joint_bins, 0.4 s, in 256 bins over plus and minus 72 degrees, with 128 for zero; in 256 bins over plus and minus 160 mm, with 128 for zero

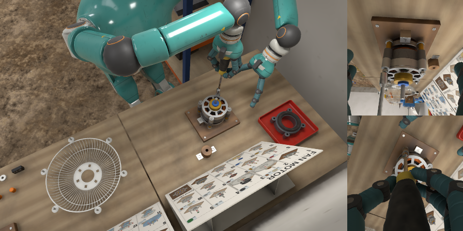R joints 143 37 -85 81 119 -93 58, 472 42 254, 0 1 -100, 96 28 0, 15, tips 0 -17 145, 12 15 146, -12 16 146. L joints 119 70 -90 92 -45 65 23, 527 108 134, -13 -56 -82, 97 -24 1, 126, tips 0 75 146, 12 -74 147, -12 -74 147. Torso joints 386. Base. Camera 762 -419 930, -36 30 -88, 68 73 -3

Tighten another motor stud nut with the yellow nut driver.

122 126 138 127 121 122 41 1 128 128 128 128 128 128 128 128 128 128 128 128 128 128 128 128 255 128 128 128 128 128 128 128 128 128 129 128 128 128
